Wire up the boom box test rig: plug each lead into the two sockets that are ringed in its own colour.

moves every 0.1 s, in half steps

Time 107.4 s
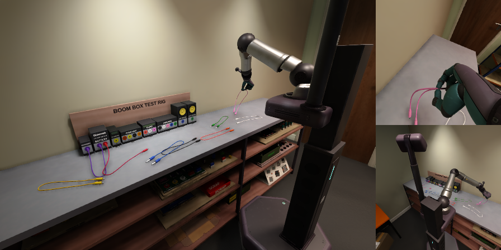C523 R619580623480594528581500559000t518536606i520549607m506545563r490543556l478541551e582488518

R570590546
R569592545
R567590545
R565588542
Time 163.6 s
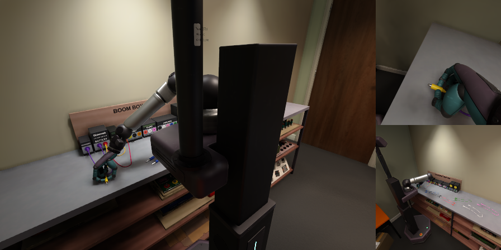C523 R403628401515594469409500458000t518536605i519555607m507544565r490541558l478541552e485530459

R501436504500512500500t503524484i505478484m500501498r500501498
R497414512499534498500t502520488i504482488m500500497r500501497l500501498
R493400519497558495500t502516491i503485491m500500497
R491394525495576495500t502513493i503488493m500501498
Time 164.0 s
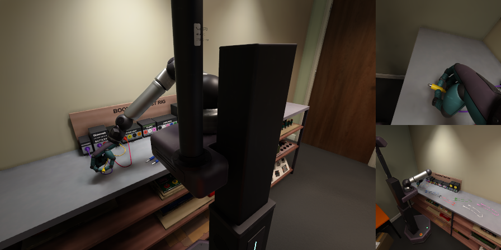C523 R401614403509593466402502479000t518536606i519556607m507545562r490542555l478542550e485514458

R489394526495584495500t502516491i503485491m500501500r499501500
R488396528495586495500t503519489i504482488m500500501
R486394529495588495500t503521486i505480485
R488394530495588497500t503524484i505478483
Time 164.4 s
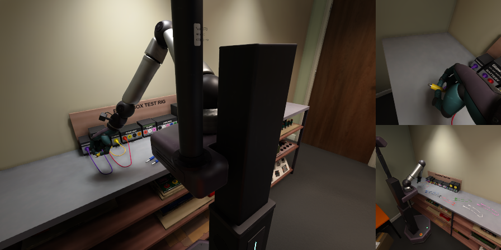C523 R399597407494592462404506528000t518536605i519556607m507545562r490543555l478542550e478480441

R488394530495588497500t504526481i506476481
R492398531494588498500t504527480i506476480
R493402533494586498500
R498416531494574500500
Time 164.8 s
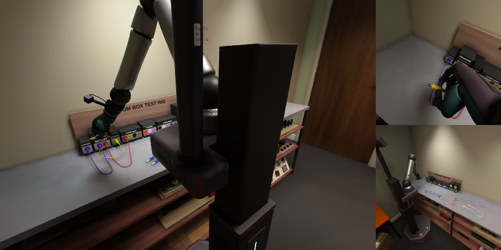C523 R396580413476591466430508571000t517537605i519556607m507545562r490543555l478542550e474458411

R500430525494562500500
R503446521496552501500
R504452522496548499500
R506458522496548499500
